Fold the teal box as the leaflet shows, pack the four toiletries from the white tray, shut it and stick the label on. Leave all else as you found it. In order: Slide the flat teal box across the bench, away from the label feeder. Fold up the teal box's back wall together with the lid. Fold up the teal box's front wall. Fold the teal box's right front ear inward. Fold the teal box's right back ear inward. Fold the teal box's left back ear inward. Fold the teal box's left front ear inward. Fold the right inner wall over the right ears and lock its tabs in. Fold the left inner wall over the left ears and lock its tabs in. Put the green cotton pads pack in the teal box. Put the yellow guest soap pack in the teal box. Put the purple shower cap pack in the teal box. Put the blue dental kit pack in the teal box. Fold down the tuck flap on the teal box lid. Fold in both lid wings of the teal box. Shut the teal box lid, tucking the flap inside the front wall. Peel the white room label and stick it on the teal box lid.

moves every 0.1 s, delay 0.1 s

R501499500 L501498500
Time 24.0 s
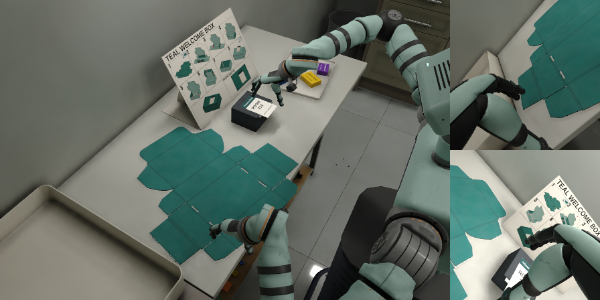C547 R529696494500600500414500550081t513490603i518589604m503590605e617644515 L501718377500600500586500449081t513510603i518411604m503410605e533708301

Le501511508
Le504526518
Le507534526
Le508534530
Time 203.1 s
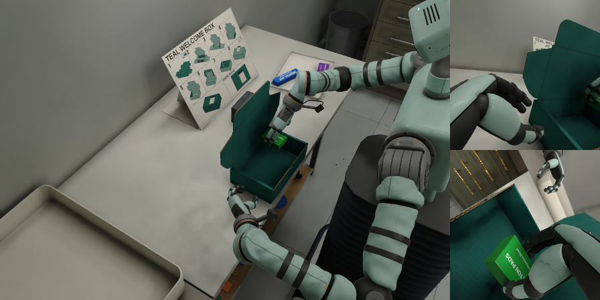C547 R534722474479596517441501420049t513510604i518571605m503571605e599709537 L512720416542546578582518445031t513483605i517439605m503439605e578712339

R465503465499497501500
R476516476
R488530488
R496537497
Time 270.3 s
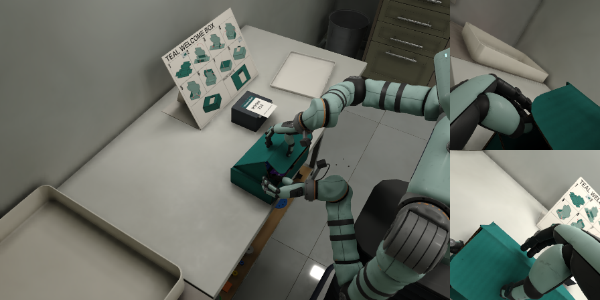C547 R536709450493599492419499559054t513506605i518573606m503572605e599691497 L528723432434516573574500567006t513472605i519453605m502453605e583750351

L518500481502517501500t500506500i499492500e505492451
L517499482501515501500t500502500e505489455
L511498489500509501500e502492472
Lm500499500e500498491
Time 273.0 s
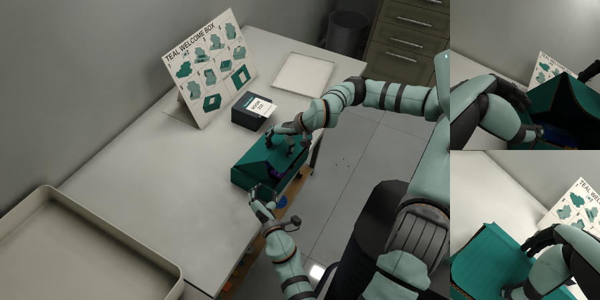C547 R536709450493599492419499559054t513506604i518573606m503572605e599691497 L526726425536514592591518462030t513482605i518439605m503439605e555721308

Rt500500501 L496501517499516503500
L498503512499511502500
L500507506500506502500
L502509503
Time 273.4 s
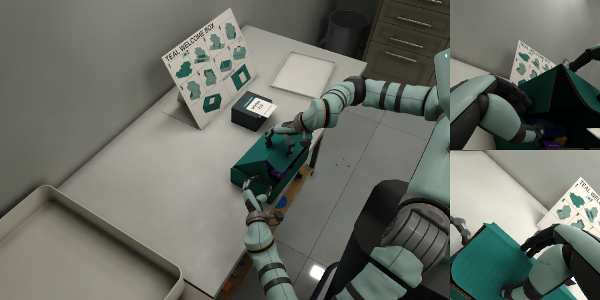C547 R536709450493599492419499559054t513506604i518573606m503572605e599691497 L524727432554517582579521443030t513482605i518439605m503439605e544717315

L503508502
L503506502t497501500
Lm499502500
Rt500503500i500499500m500498500 Lt494503500
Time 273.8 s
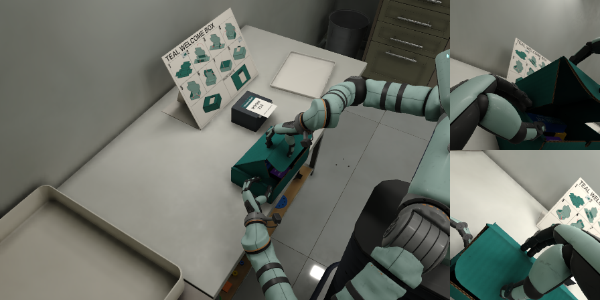C547 R536709450493599492419499559055t512506605i518573606m503573605e599691497 L524730432556516581578523442028t517480604i518439605m505437605e545719317

Rt500507500i500497500m500497500 Lt493504500
R500500502500500501500 Lt492504500m497503500
R499503504502501504500i500497500m501496500 Lt491504500m497503500
R499507506504501506500t500505500i500496500
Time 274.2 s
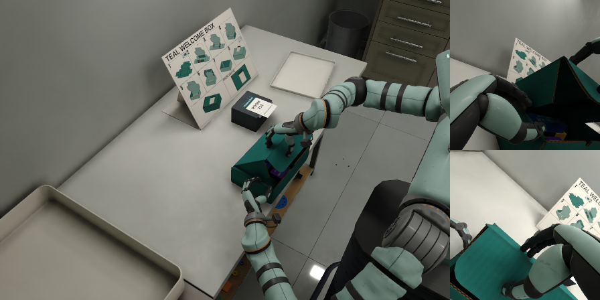C547 R536709450492599493420497559050t513508605i518571606m503572605e599691497 L524730432556516581578523442029t517480604i518439605m505438605e545719317

R498510506505501506500t500506500m500497500 Lt490505500m498504500
R497513506504500505500t500504500i500499500 Lt490505500m497504499
R497514504504500504500t499503500i500502500 Lt489506500
R498514503504500504500t498501499m499500500 Lt488506500m497505500
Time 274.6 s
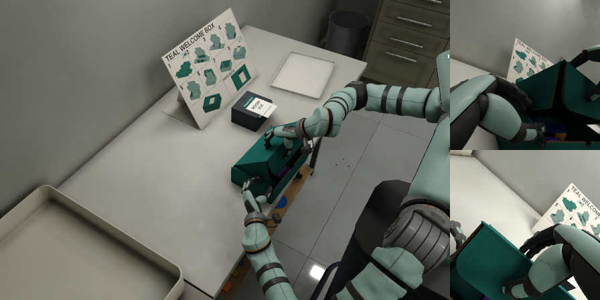C547 R534713452483599500421487560047t514509605i518568606m503570605e601696497 L524730432556516581578523442029t516480604i518439605m504438605e545720317

R500514502504500505500
R501514502505500507500t498501500m500501501 L502506501t488506499m497505499
R503514500506500509500t498501500i500501500m501501500 Lt487506499
R505513498507500510500t499502500
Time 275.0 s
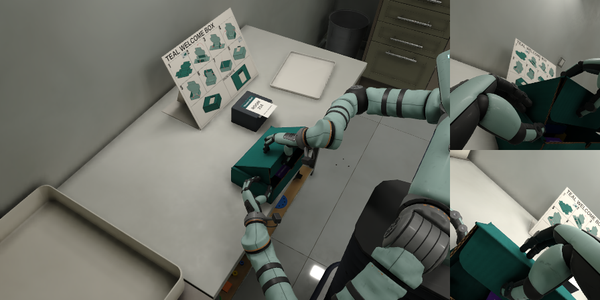C547 R534719452474596507423475558051t513506604i518570606m503570605e603700497 L524729432556516581578523442029t515481604i518439605m504438606e545719317

R506512497508500510500 Lt486507499
R506510497508500510500t500502500m500499500
R504506499505500507500 Lm498506499
R501502500 Lt485507499
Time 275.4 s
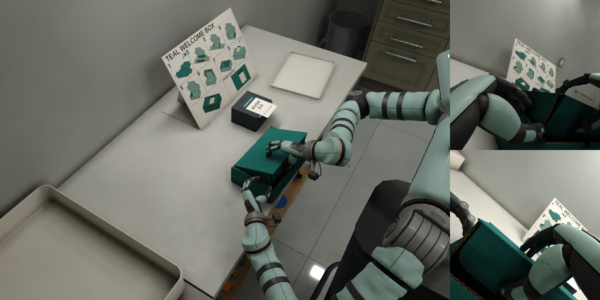C547 R536724451461590517427458555053t513507604i518571606m504572605e605705497 L524729432556516581578523442029t515481604i518439605m503438605e545720317

hold
hold
R501500501499500498500t500501500m500499500 L501497500499500500500t484511499i500496500m498502499
R502500500497499496500 L501489499t484512498
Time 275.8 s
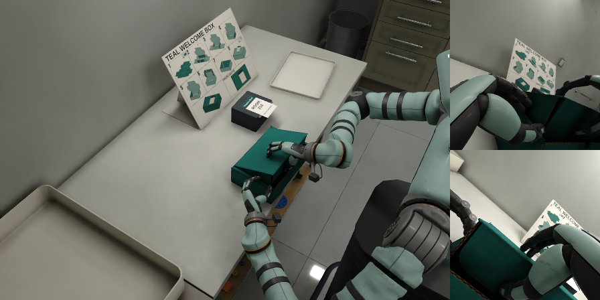C547 R536724451460590517428458554053t513506604i518571606m504572605e605706496 L524729432556516581578523442029t514481604i518439605m503439605e545719317

R503499499495499494500t500499500i500501500m500501500 L501490499500500500500t486512498i500497500m500499499
R503497499494500492500i500502500 L501495498t491510498m502496500
R504497498493500490500t500499500i500502500m500501500 L497496491t495507499m502496501
R504498498493500490500i500502500m500501500 L493495484t498505500
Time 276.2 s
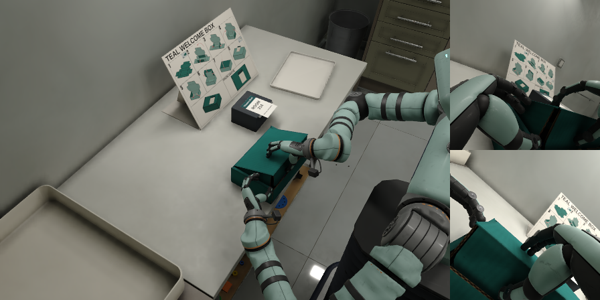C547 R537724450469595510424469557060t514503604i518574606m504576605e605706496 L524726432556516581578522441041t503490603i518436605m502438604e543717316

R505500497493500491500t500496500i500504500m500502500e498498499 L491494481t508497502
R505502497494500492500t500491500i500509500m500508500 L491494482t511493501m500499500
R505504498495500494500t499492500i500511499m500508500 L495496490t510493501
R505506498495500495500i499506499m500507500 L500498497
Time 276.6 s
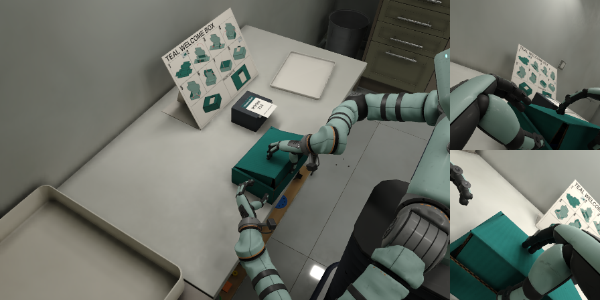C547 R539724449482598501421484559073t513497604i518582606m504583605e605706495 L519724424556516581578522442040t509489604i518436605m503436605e545713311

R504507499496500496500i499500500
R503508499498500497500 Lt501498500
R502508500m499500501
R502507500m499499501
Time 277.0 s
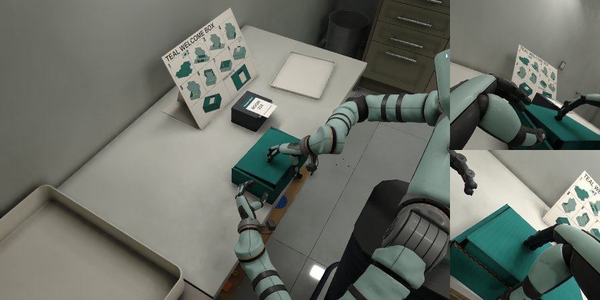C547 R540728448486599497420491559080t513494604i517584605m504588604e605707495 L520724424556516581578522442037t512486604i518436605m503436605e545713310

R502508500
R502509500500500501500m499498501
Rm499497501
Rm499496501
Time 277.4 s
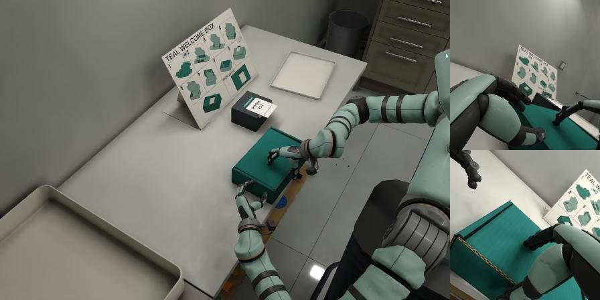C547 R540730448485599498420489559080t513494604i517584605m504589605e606709495 L520724424556516581578522442037t513485604i518436605m503436605e545713310

Rm499495501
Rm499494501
Rm499493501
hold
R501500500t500504500i500498500 L501498501500499501500t500498500i500502500m500503500
R501488501t500510500i500492500m500490501 L501494504500493503500t500495500i500504500m500505500
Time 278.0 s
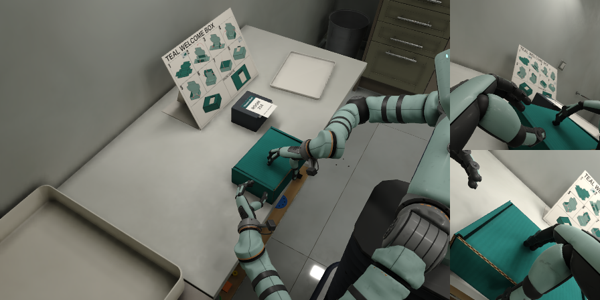C547 R540730448485599499420488559079t512494604i517584605m504588605e606709495 L520724424556516581578522442037t513485604i518436605m503436605e545713310

R503475504500500500500t500513500i500489500m500486501 L502490506500486505500i500504500
R508476516504499506500t500512500i500489500m500488500 L503488507500483506500t500499500i500501500m501500500
R512484530508498511500t500512500i500490500m500488500 L504488508500483505500t501493499i500504500m500502500
R514491538509497513500t500507500i500491500m500489500 L504488509498483505500t500499500i500501500m500501500
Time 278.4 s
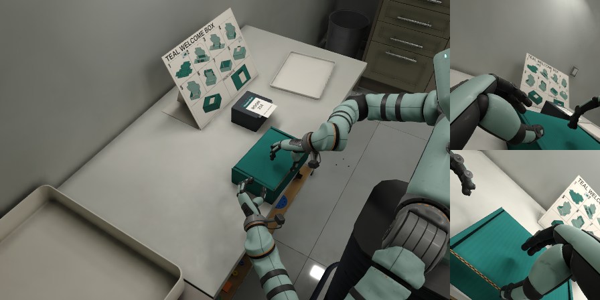C547 R541723451482598501420485558055t513506604i517573606m503575606e607707497 L519721426540519589585528456029t513481604i518439605m503440605e548716309

R515495540509496514500t500505500i500496500m500495500 L503487510495483504500t501492498i500505499m500504499e492497505
R514496540510496514500t500501500m500499500e540487536 L502487511492485503500t500502500i500500501m500501500e480486508
R514496539510496514500t500508499i500496499m500498499e542483533 L501488511490486502500i500499500e475481512
R514496539510496514500t500501500i500498500m500498500e545482529 L501488511487488501500e472478517
